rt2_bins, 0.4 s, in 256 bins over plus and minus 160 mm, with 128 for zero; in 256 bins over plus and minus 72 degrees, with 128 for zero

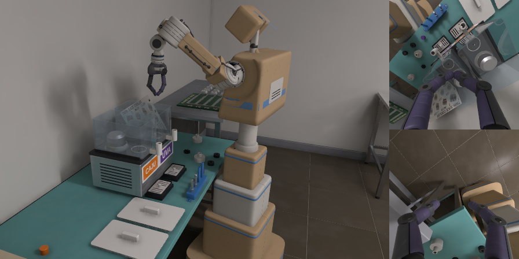R 244 -485 138, 0 0 -100, -92 39 0, 57, tips 0 -37 146, 0 37 146. L 347 328 474, 8 -3 -100, 42 91 1, 0, tips 0 6 145, 0 -7 146. Base. Camera -563 1467 868, 48 -79 -37, -85 -53 3

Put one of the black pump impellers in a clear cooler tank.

0 128 129 128 128 128 128 139 128 128 128 128 128 128 128 129 128 128 128 128 254 128 128 128 128 127 128 125 202 142
